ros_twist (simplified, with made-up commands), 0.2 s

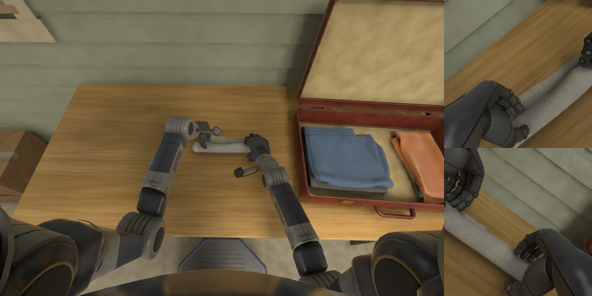R 512 -98 829, 38 14 -91, 91 10 40, 45, tips 15 17 124, 21 77 125, 4 77 125, -12 78 122, -28 79 110. L 534 74 845, -14 -12 -98, -98 16 12, 23, tips 15 -28 124, 21 -66 125, 4 -66 125, -13 -67 122, -28 -69 109. Base. Head 1 60. Camera 99 1 1560, 50 1 -87, 2 -100 0

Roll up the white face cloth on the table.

right_twist: {linear: {x: 0.000, y: 0.000, z: 0.000}, angular: {x: 0.00, y: 0.00, z: 0.00}}
right_gripper: {position: 0.044}
right_thumb: {thumb_x: 0.000, thumb_y: 0.000, thumb_z: 0.000}
right_index: {index_x: 0.000, index_y: 0.000, index_z: 0.000}
right_middle: {middle_x: 0.000, middle_y: 0.000, middle_z: 0.000}
right_ring: {ring_x: 0.000, ring_y: 0.000, ring_z: 0.000}
right_little: {little_x: 0.000, little_y: 0.000, little_z: 0.000}
left_twist: {linear: {x: -0.017, y: 0.005, z: -0.003}, angular: {x: -0.03, y: -0.45, z: 0.08}}
left_gripper: {position: 0.032}
left_thumb: {thumb_x: 0.000, thumb_y: 0.013, thumb_z: 0.000}
left_index: {index_x: 0.000, index_y: -0.014, index_z: 0.000}
left_middle: {middle_x: 0.000, middle_y: -0.015, middle_z: 0.000}
left_ring: {ring_x: 0.000, ring_y: -0.014, ring_z: 0.000}
left_little: {little_x: 0.000, little_y: -0.014, little_z: 0.000}
cmd_vel: {linear: {x: 0.000, y: 0.000}, angular: {z: 0.00}}
head: {pan: 0.00, tilt: 0.00}
